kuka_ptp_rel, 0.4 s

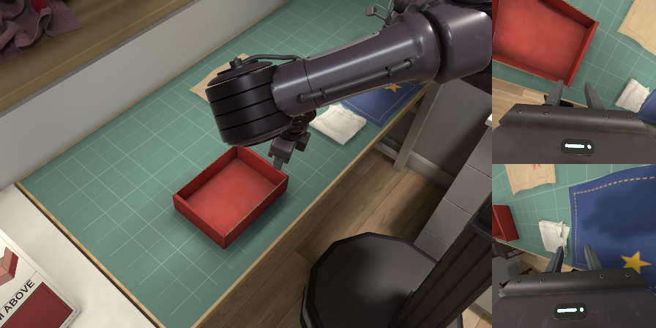R joints 14 56 -48 88 -51 0 -86, 379 -223 92, 6 53 -85, 4 -85 -53, 40. L joints 68 56 -116 112 -40 -30 -26, 354 201 124, 16 -9 -98, 33 -93 14, 42. Torso joints 921. Base. Camera -25 783 979, 39 -47 -79, -74 -67 3

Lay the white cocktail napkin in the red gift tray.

R: PTP_REL {A1 0.03, A2 -0.06, A3 -0.03, A4 -0.11, A5 0.01, A6 0.02, A7 -0.06}
L: PTP_REL {A1 -3.68, A2 -12.28, A3 5.31, A4 -2.48, A5 -9.00, A6 -3.69, A7 27.08}
L: GRIP(45.1)
